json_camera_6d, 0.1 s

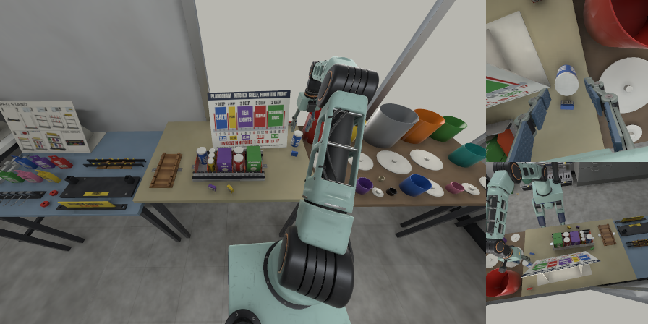R 302 -180 852, 1 63 78, 100 -1 0, 64. Base. Camera 1478, 0 -62 -78
{"arm": {"position": [0.302, -0.180, 0.852], "rotation": [-0.006, -0.777, 0.630, 1.000, -0.009, -0.002], "gripper": 0.064}, "base": [0.000, 0.000, 0.000]}

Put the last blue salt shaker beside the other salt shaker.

{"arm": {"position": [0.302, -0.171, 0.868], "rotation": [-0.006, -0.777, 0.630, 1.000, -0.010, -0.003], "gripper": 0.060}, "base": [0.000, 0.000, 0.000]}
